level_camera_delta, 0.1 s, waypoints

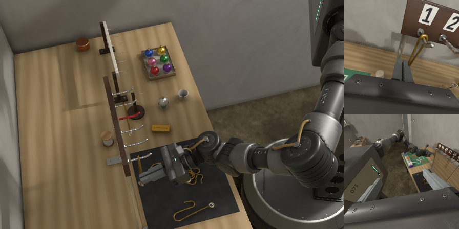R 211 786 1256, 9 42 -90, -99 -3 -11, 110. L -132 1138 670, -91 34 -24, -25 0 97, 3. Camera 1465, -4 78 62, 100 5 0

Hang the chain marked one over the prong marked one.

R501500500 L500501500500500500497
